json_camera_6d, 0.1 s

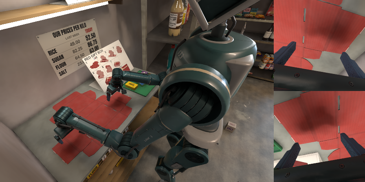R -163 26 927, -24 59 77, -56 57 -60, 99. L -353 225 707, -24 59 77, -55 57 -61, 110. Base. Camera 698, -5 -75 -66
{"right": {"position": [-0.163, 0.026, 0.927], "rotation": [0.796, 0.574, -0.194, -0.558, 0.569, -0.604], "gripper": 0.099}, "left": {"position": [-0.353, 0.225, 0.707], "rotation": [0.798, 0.572, -0.190, -0.553, 0.569, -0.609], "gripper": 0.110}, "base": [0.000, 0.000, 0.000]}

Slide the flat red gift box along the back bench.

{"right": {"position": [-0.170, 0.030, 0.934], "rotation": [0.795, 0.574, -0.193, -0.558, 0.569, -0.604], "gripper": 0.059}, "left": {"position": [-0.360, 0.227, 0.718], "rotation": [0.798, 0.572, -0.191, -0.553, 0.569, -0.609], "gripper": 0.070}, "base": [0.000, 0.000, 0.000]}
